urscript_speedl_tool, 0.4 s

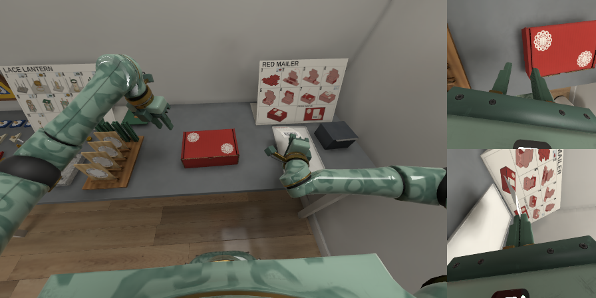R 255 418 363, 27 24 93, 7 -97 23, 0. L -213 381 389, 15 98 15, 96 -11 -25, 35. Base. Head -3 53. Camera 571, 0 80 60, 100 0 0

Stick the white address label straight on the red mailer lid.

speedl(in_tool([0.272, -0.027, -0.081, 0.01, 0.00, 0.00]), a=5) # right
rq_move(255) # right
speedl(in_tool([0.027, -0.007, 0.003, -0.01, -0.01, 0.02]), a=5) # left
rq_move(174) # left
set_base([0.000, 0.000, 0.000])
set_head([0.00, 0.00])
